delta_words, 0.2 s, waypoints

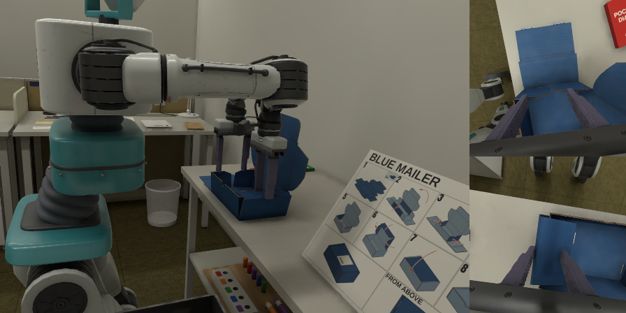R 113 364 974, 2 100 -3, -40 3 92, 55. L 18 362 1170, 0 100 0, 92 0 40, 82. Base. Camera 447, 2 27 96, 100 -8 0

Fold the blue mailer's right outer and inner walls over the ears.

R right 3 down 2 away 1 tipaway 1 tipleft 1 close 2 L right 3 down 3 away 2 tipaway 0 open 1
